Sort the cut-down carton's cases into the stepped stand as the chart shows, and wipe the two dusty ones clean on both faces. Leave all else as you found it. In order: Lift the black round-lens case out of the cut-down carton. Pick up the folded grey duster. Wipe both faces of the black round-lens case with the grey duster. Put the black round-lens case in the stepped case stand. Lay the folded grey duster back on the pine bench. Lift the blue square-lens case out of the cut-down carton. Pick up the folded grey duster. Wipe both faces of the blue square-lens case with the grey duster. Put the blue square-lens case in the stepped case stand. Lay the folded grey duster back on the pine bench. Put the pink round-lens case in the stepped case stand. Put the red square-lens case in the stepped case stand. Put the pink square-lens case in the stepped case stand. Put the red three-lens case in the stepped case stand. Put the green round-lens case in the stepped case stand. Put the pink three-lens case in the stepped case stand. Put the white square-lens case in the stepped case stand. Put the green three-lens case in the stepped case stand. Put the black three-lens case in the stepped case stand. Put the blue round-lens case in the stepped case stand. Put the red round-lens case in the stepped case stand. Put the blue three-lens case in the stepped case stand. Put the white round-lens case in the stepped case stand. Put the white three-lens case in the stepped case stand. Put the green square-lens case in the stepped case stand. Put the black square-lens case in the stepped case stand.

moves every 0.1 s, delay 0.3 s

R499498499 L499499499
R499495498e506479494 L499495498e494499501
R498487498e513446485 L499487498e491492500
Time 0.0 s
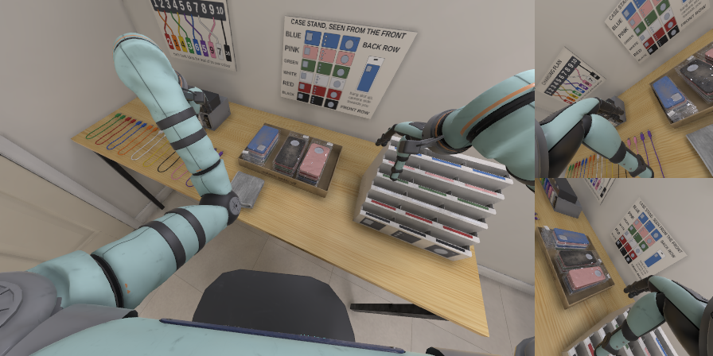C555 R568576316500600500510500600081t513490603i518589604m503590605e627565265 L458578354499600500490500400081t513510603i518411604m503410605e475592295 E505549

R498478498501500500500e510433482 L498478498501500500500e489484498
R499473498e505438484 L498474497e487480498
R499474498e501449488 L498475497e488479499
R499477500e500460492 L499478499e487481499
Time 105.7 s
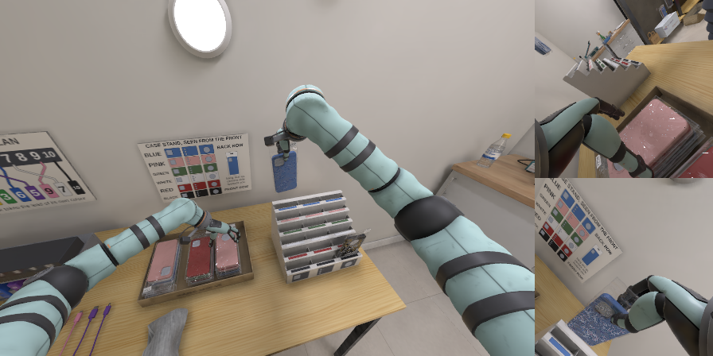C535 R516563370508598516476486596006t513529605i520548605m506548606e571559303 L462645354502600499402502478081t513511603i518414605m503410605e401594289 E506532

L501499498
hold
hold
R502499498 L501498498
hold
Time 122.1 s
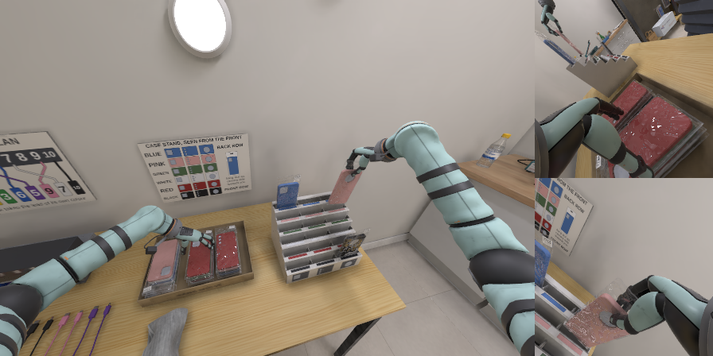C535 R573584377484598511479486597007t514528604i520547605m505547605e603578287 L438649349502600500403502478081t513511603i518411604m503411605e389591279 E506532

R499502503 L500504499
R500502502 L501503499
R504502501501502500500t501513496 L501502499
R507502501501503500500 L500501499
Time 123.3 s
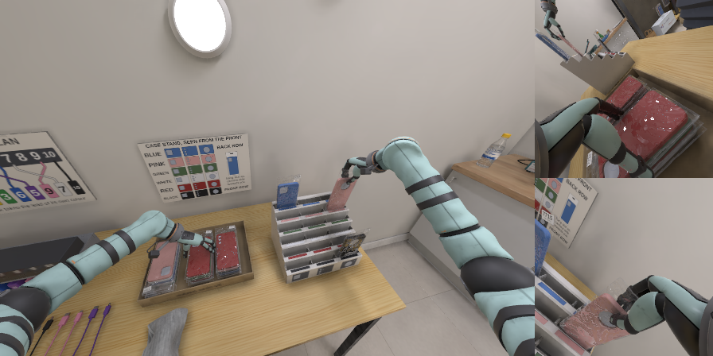C535 R572594379491599513479485597007t514528604i520547605m505547605e602584286 L438654349502600500403502478081t513511603i518411604m503411605e391594279 E506532

R499507499
hold
hold
Rt501510497i499495498m500496498 Lt500497501i500503501m500503500
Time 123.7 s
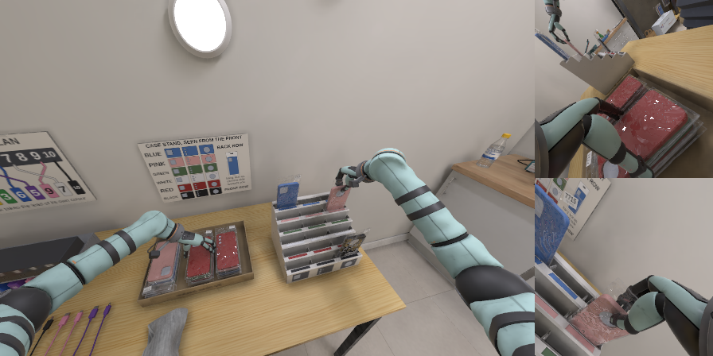C535 R569601378496599514478485596007t513528604i520547605m505547605e601587285 L438654349502600500403502478081t513511603i518411604m503411605e391594279 E506532

Rt500503499i500498499m500499499 Lt500492502i500508501m500508500
Rt500499500i500501500m500501500 Lt500489501i500511501m500512500
Rt500499500i500501500m500501500 Lt500497501i500504501m500499500
Rt500498500i500502500m500502500 Lt500497501i500500501m500498500
Rt500498500i500502500m500502500 Lt500494502i500501501
Rt500495500i500507500m500507500 Lt500492502i500503501m500504500
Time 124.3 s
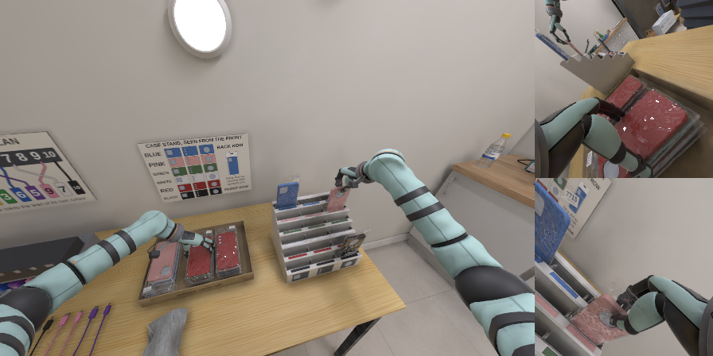C535 R569601378496599514478485596009t513527604i521548605m506549605e601587285 L438654349502600500403502478078t513508604i518417605m503417605e391594279 E506532

Rt500490500i500512500m500512500 Li500506501
Rt500486500i500516500m500516500
Ri500513500m500513500
Lt500492502i500506501
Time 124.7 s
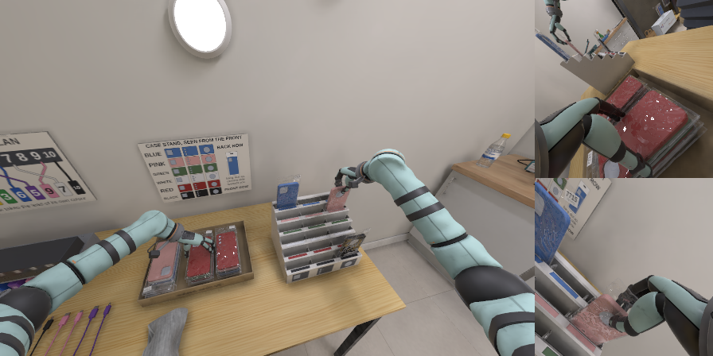C535 R569601378496599514478485596018t513523605i521553605m506554605e601587285 L438654349502600500403502478079t513507604i518416606m503416605e391594279 E506532

Lt500491502m500503500
Lt500489502i500507500
hold
Lt500488503i500508501m500504501
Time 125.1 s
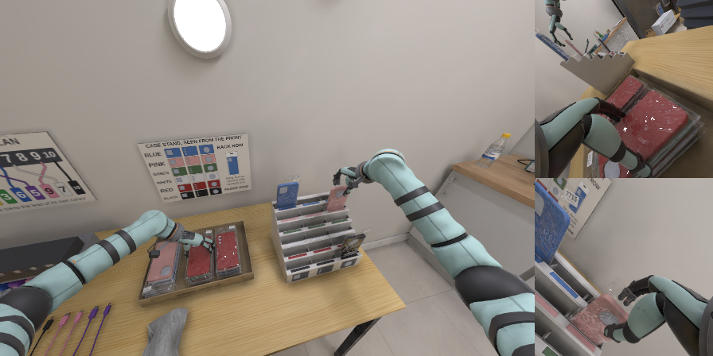C535 R569601378496599514478485596044t513511605i521568605m506568605e601587285 L438654349502600500403502478078t513507604i518417606m503417605e391594279 E506532

R500497499
R500496499 Lt500487502i500508501m500505500
R500494498
R500492498
